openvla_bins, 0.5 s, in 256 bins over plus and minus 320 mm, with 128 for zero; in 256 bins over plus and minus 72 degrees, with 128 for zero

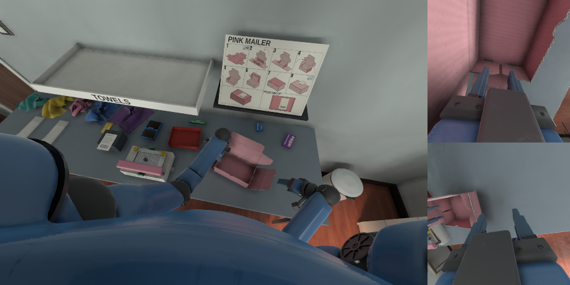R 360 217 797, -27 10 96, 79 59 16, 60. L 42 78 922, 0 49 87, -48 76 -43, 44. Base. Head 10 60. Camera 917, 0 -50 -87

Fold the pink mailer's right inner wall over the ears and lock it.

106 119 136 124 134 125 162 128 128 128 128 128 128 120 128 128 128 128 128
